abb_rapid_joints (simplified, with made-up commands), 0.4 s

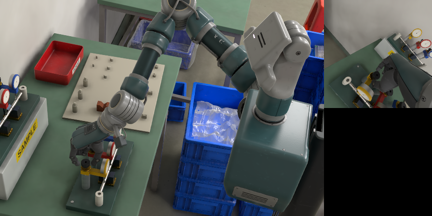R joints 112 25 -124 118 -127 49 -92, 496 35 131, 1 0 -100, 92 40 1, 17, tips 15 25 124, 15 69 126, 6 44 74, -10 40 66, -22 39 60. Torso joints 716. Base. Camera 115 884 1183, 16 -73 -67, -95 -29 10
MoveAbsJ [111.9,25.2,-124.0,118.0,-127.0,49.4,-92.1], v10, fine, tool0;
g_MoveTo 16.9;
Set_thumb [14.8,24.5,124.5];
Set_index [15.5,69.1,125.6];
Set_middle [6.5,43.8,74.4];
Set_ring [-10.0,39.9,66.4];
Set_little [-21.5,38.8,59.7];
Set_torso [716.1];
Set_base [0.0,0.0,0.0];

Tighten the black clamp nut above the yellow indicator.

MoveAbsJ [111.8,24.5,-123.5,117.8,-126.3,51.7,-89.7], v10, fine, tool0;
g_MoveTo 0.0;
Set_thumb [15.4,30.9,123.2];
Set_index [15.3,61.0,124.3];
Set_middle [6.4,43.1,73.7];
Set_ring [-10.0,39.9,66.5];
Set_little [-21.3,38.7,59.7];
Set_base [-0.1,-0.1,0.0];
